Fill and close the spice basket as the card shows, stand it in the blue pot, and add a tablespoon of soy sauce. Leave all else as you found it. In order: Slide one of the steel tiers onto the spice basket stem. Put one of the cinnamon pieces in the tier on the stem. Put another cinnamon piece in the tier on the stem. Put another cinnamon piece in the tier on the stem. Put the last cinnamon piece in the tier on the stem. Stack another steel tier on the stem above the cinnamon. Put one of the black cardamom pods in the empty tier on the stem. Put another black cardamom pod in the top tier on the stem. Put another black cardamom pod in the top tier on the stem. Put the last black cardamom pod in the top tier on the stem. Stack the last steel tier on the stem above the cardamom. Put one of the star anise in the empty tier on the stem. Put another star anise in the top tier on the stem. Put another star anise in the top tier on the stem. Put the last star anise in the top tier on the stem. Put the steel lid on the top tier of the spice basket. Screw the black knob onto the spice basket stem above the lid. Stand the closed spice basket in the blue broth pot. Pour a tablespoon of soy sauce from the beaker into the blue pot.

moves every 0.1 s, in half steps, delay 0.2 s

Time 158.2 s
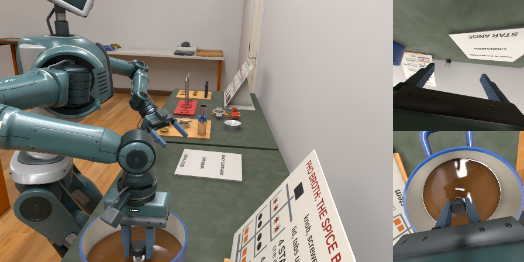C521 R477611367500600501400500506031e405538357 L486606498569550447561500579108e434564599

hold
hold
hold
hold
R499486502
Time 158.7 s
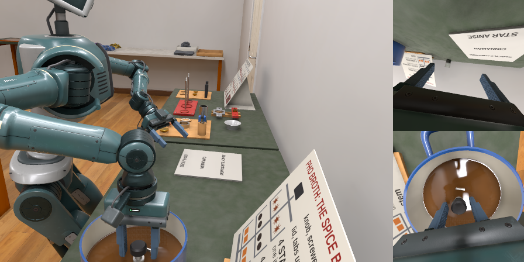C521 R477611367500600501400500505050e405538357 L486606498569550447561500579108e434564599

R499454502e492498503
R506424507500494500522e493500501
R520410519504480502500e510500496
R535416536507462503500e537500490
R546440550509444504500e560506486
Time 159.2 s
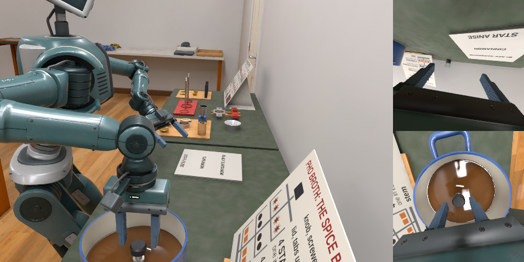C521 R478600368500600501400500501054e405538357 L486606498569550447561500579108e434563599

R554460558509434504500e577508487
R557474561508432506500e589510490
R558484562508432508500
R558496562508432508500
R556512563507432509500
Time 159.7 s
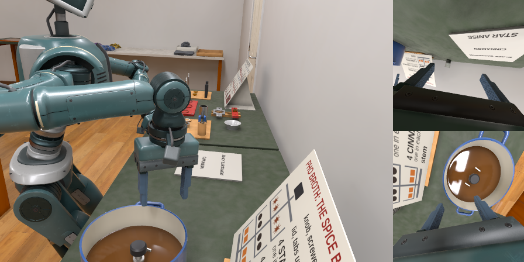C521 R491586382494600506414498449072e426540355 L486606498569550447561500579108e434564599

R557522565504432510500
R558530564504432510500
R558532564504432510500
R558532562502432512500
R559530560502432512500
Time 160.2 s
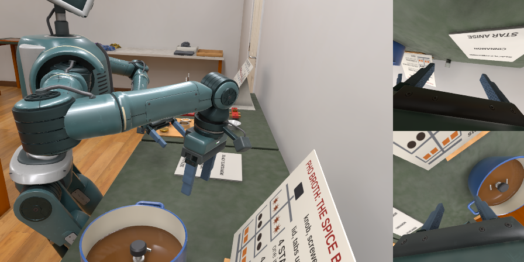C521 R506591398482598503462496407072e454544361 L486606498569550447561500579108e434564599

R558528557502432510500e588516555
R559528551501432509500
R559526545499432508500
R559526540496432509500
R561524537496432509500
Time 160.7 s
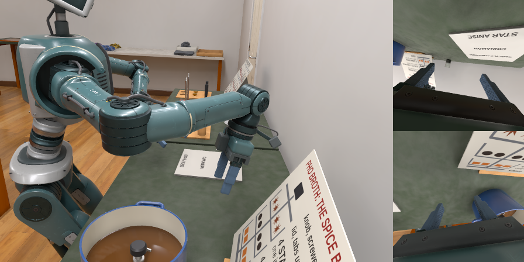C521 R522598413474596489526496403072e478549377 L486606498569550447561500579108e434564599

R562522533494432508500
R564522529495432507500e546492565
R565520526495432507500e539486562
R564518523493432506500e533492560
R565520521493430506500
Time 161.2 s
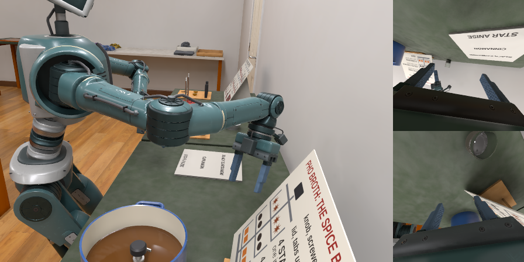C521 R537604422479593471574496433072e490550392 L486606498569550447561500579108e434564599

R566520519491430505500
R566518517491432505500
R563516516491436505500
R554514512494444504500
R537510509495458502500
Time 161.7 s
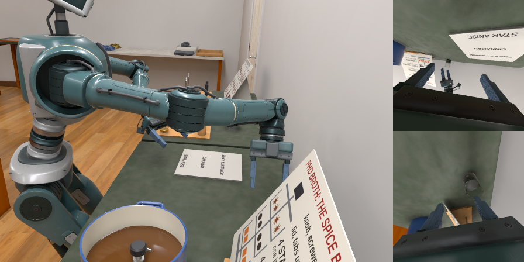C521 R557609428500589455600499497072e498550409 L486606498569550447561500579108e434564599

R518506503
R506502501500494500500
hold
hold
hold
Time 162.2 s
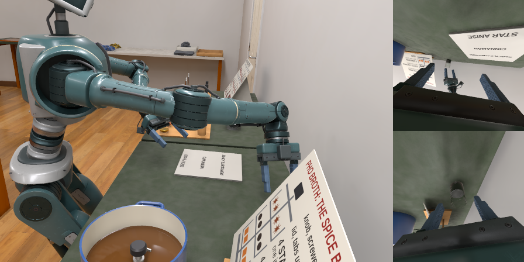C521 R564611429510588453598500522072e499550412 L486606498569550447561500579108e434563599

R499516487
R499536471501502498500
R502550464
R505550467
R504542476
